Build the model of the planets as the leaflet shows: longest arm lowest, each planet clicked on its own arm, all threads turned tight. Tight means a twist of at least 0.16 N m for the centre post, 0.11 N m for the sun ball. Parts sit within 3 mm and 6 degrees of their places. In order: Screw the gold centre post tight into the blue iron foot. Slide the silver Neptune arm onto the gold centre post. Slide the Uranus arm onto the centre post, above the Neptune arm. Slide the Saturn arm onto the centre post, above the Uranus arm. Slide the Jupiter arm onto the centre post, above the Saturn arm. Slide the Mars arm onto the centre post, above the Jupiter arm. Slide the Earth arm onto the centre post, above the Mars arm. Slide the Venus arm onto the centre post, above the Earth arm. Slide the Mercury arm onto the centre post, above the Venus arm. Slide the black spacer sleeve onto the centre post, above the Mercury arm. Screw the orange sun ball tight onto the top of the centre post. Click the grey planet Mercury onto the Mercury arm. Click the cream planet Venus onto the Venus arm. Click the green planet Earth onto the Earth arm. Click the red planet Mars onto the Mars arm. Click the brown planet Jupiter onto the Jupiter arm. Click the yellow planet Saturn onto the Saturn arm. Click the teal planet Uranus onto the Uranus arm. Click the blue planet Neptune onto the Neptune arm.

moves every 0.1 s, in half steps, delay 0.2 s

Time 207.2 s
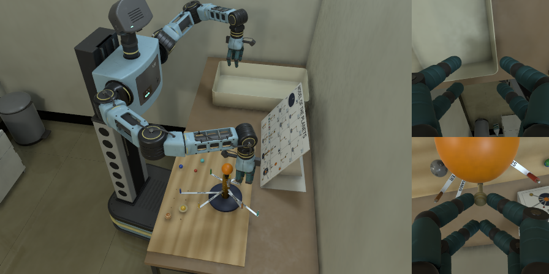C545 R532751442508600497534500594012t519486631i519514631m481506630r481492630e451696437 L529725603500600500466500406043t519530631i519471631m481471631r481529631e478688656

R497500499
hold
hold
hold
R497500499
hold
hold
R497500499
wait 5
Rt500502499i500497499m500499499r500501500
R497504499t500501500i500499500m500499500r500501500
R497506499t500498500i500502500m500502500r500498500
Rt500496500i500504500m500504500r500496500
Rt500492500i500508500m500512500r500491500
Rt500491500i500509500m500514501r500489501
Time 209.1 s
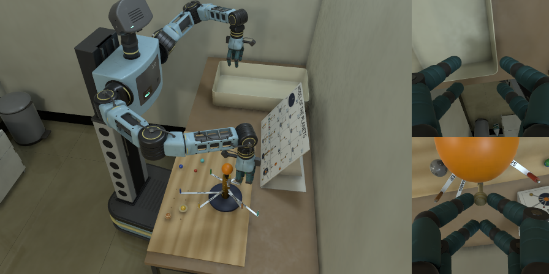C545 R532751442508600497534500594013t519486631i519515631m481506630r481491630e451696437 L529725602500600500466500406043t519530631i519471631m481471631r481529631e478688656

Rt500495500i500505500m500512501r500490501
Ri500501500
hold
Rt500501500m500502500
R497494499
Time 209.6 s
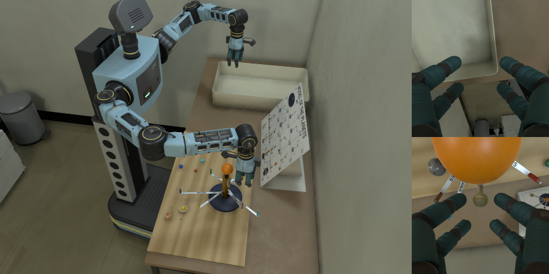C545 R532752442508600497534500594030t519477631i519523631m481520631r481479631e451697437 L529725602500600500466500406043t519530631i519471631m481471631r481529631e478688656

R497482499
R497468507
R500458524501496497500
R503460551498492494500
R506472585498490489500
